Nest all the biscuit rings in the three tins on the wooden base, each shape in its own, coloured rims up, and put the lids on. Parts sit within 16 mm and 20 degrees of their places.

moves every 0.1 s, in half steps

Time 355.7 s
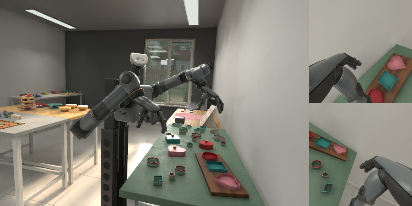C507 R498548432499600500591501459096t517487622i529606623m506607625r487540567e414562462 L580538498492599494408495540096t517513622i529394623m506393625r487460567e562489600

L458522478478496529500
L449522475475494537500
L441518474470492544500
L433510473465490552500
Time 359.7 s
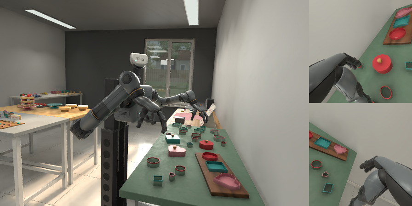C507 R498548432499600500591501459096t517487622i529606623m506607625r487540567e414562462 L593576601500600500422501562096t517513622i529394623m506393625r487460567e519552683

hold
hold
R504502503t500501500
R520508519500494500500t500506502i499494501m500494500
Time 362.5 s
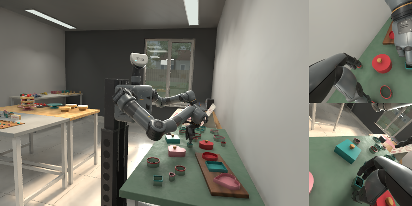C507 R570602560498600499488501599043t517517623i526576625m506577624r487540567e506565482 L594576601500600500422500562096t517513622i529394623m506393625r487460567e519552683

R507518571502480498500
R503508537500490498500
R501500510
hold
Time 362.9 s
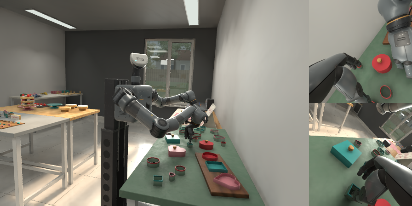C507 R570604567499600499481501598043t517517623i526577625m506577624r487540567e510564490 L593576601500600500422500562096t517513622i529394623m506393625r487460567e519552683

hold
R508504487502502500500
R513506476500504500500
R511512481
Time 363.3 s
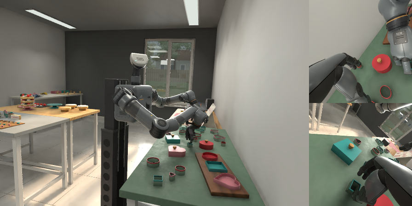C507 R572605564499600499483501599043t517517623i526577625m506577624r487540567e510565488 L594576601500600500422500562096t517513622i529394623m506393625r487460567e519552683

R503518492
R498524500
R500526502
R500520502
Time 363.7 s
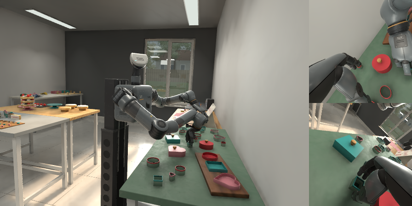C507 R572610564499600499483501599043t517517623i526577625m506577624r487540567e509566489 L593576601500600500422500562096t517513622i529394623m506393625r487460567e519552683

R500514500
hold
hold
hold
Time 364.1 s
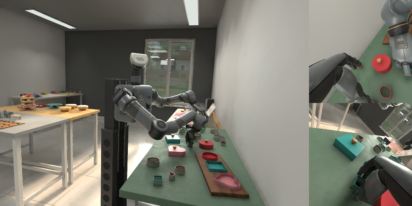C507 R572611564499600499483501599043t517517623i526577625m506577624r487540567e509567489 L593576601500600500422500562096t517513622i529394623m506393625r487460567e519552683

Rt500505500i500495500m500495500 L521514491t500495502i499505501m500506500
L545530478t500489502i499511501m500511500
Rt500505500i500495500m500495500 L573548465t500489502i499511501m500512500
Rt500504500i500495500m500495500 L593562456t500490500i499512500m500512500e573514455
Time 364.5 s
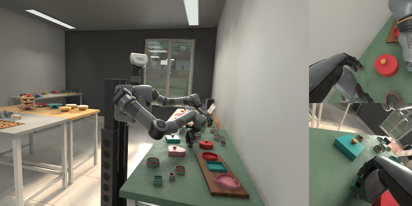C507 R572611564499600499483501599033t517522623i526571625m506571624r487540567e509567489 L605584596500600500421499562080t517502624i528406625m506405625r487460567e527551680

Rt500504500 L601566453t500490500i499511500m500512500e573536439
Rt500502500i500498500m500499500 L599566451t500490500i499511500m500512500
Rt501507499i500497499m500498499r500500498 L599566451498502498500t500489500i499511500m500512500
R498498500t501512497i500495498m500496498r500500497 L597562450t500490500i500504500m500505500
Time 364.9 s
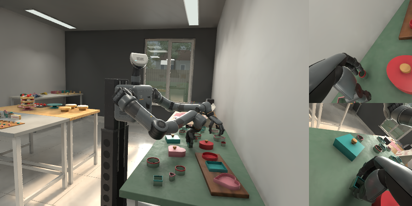C507 R572611564499600499483501599029t517524624i526569625m506569624r487540566e509566489 L627598586499600500422499563053t517490624i527420625m506420625r487460567e543559665

R500482500m500495498 L582546458t500497500m500501500
R501460496t501512497i499493499m500494498r500500497 L561528468t500498500i500503500m500503500r500500499
R502434484500502500500r500500497 L532512484500500498500t500500499i500503500m500503500r500501500
R505420464500504500500r500500497 L509502495i500501500m500501500r500501500
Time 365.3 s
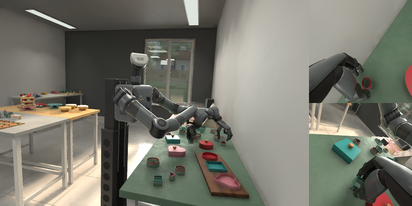C507 R573601561500600499484500599027t517525623i526569625m506569624r487540562e509564487 L638604580499600500422499563048t517486623i526422625m506422625r487460567e551562653

R513436431500508500500r500500497 Lt500493499i500503499m500503499r500500499
R521464402500510500500 Lt500499500i500501500m500501500r500499500
R523486386500508500500t501511498m500494499r500501497 Lt500495500i500503500m500503500r500499499
R524496382500508502500t501510498 Lt500501500i500499500m500499500r500500501
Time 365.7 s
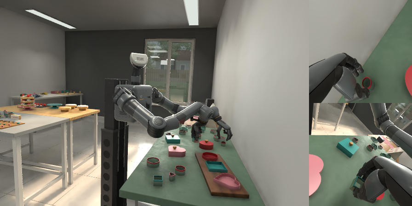C507 R577593540500600500491500600027t517525623i525569625m506569624r487541558e506560478 L638604580500600500422500563042t517482623i526424625m506424624r487459566e551562653

R524500380500510502500i500494499m500495499
R523502384500510500500t501509498i500495499r500501499 Lm500498500
R524502382500508500500t500508499i500496499m500496499
R524500382498508500500t500507499m500497499r500501499
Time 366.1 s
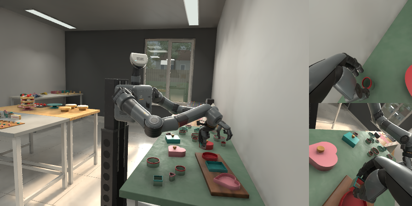C507 R582593514499600500498500600028t517524623i525568625m506569625r487542557e502558471 L638604580500600500422500563045t517484623i526423624m506423624r487460567e551562653

R526500382498510500500t500506499i500497499
R523500384498510500500t501506499m500498499
R523500384498508500500t501505499r500500501
R523500390498508500500i500498500r500500502
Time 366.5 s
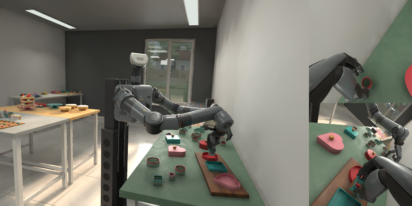C507 R587593488500600500504500600028t517524624i525569624m506569624r486543557e503552468 L638604580500600500422500563045t517484623i526423624m506422624r487460567e551562653

R516504413t501506499i500497500
R512506439498504500500t501508498i500496499m500497499
R508504469r500500499
hold
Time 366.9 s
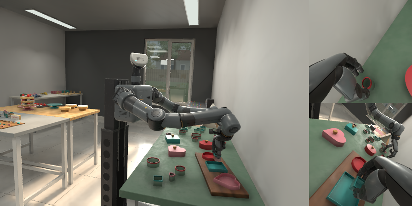C507 R590594477499600500507500600028t517524623i526569624m506569624r486543558e506548469 L638604580500600500422500563045t517484623i526423624m506422624r487460567e551562653

Rt500508499m500496499
Rt501511498i500494499m500495499r500500499
R498502500t501512498 L500502500
R494506497m500494499 L500510500
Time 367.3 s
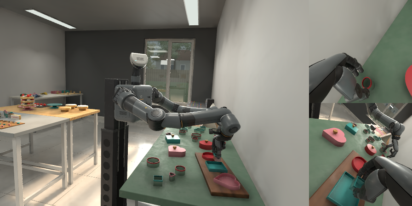C507 R589595477500600499507501600027t517525623i526569625m506569625r486543557e506548469 L638604580500600500422500563045t517484623i526423624m506422624r487460567e551562653

R493508495t501510498 L498518500
R495510495t501508498i500495499m500495498 L498526500
R498514500t501506498i500496499m500496498 L500532500
R500524502t500505499i500497499m500497499r500500501 L500530500
